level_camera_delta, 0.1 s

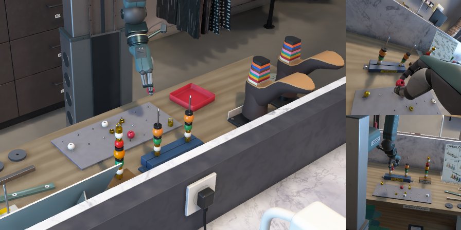R -34 896 1544, 19 98 1, 4 0 -100, 8, tips 16 31 124, 16 65 125, 6 44 64. Base. Camera 1048, 2 54 84, 100 -4 0

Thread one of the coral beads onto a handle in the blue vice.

R536467471500494499492t501511496i501489497m500500499 B500500500
